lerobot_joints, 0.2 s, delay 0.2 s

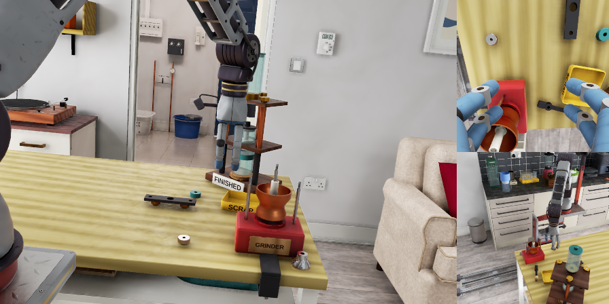R joints 35 36 95 0 49 -35, 716 -340 182, 1 0 -100, 100 0 1, 81, tips 19 -49 146, 18 49 147, -18 49 147, -18 -48 147. Torso joints 507. Base. Camera -230 -342 454, 96 0 -26, 3 -100 10
{"j1.pos": 34.9, "j2.pos": 35.9, "j3.pos": 94.6, "j4.pos": 0.2, "j5.pos": 49.0, "j6.pos": -34.9, "grip.pos": 64, "thumb_x.pos": 18.8, "thumb_y.pos": -48.6, "thumb_z.pos": 146.4, "index_x.pos": 18.4, "index_y.pos": 48.6, "index_z.pos": 146.6, "middle_x.pos": -18.4, "middle_y.pos": 48.7, "middle_z.pos": 146.9, "ring_x.pos": -18.4, "ring_y.pos": -48.4, "ring_z.pos": 146.6, "t1.pos": 507.0, "forward.pos": 0.0, "left.pos": 0.0, "turn_left.pos": 0.0}

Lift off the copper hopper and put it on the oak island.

{"j1.pos": 43.2, "j2.pos": 34.9, "j3.pos": 91.7, "j4.pos": -0.2, "j5.pos": 52.8, "j6.pos": -43.1, "grip.pos": 65, "thumb_x.pos": 18.8, "thumb_y.pos": -48.8, "thumb_z.pos": 146.4, "index_x.pos": 18.4, "index_y.pos": 49.0, "index_z.pos": 146.6, "middle_x.pos": -18.4, "middle_y.pos": 49.0, "middle_z.pos": 146.9, "ring_x.pos": -18.4, "ring_y.pos": -48.8, "ring_z.pos": 146.6, "t1.pos": 507.0, "forward.pos": 0.0, "left.pos": 0.0, "turn_left.pos": 0.0}
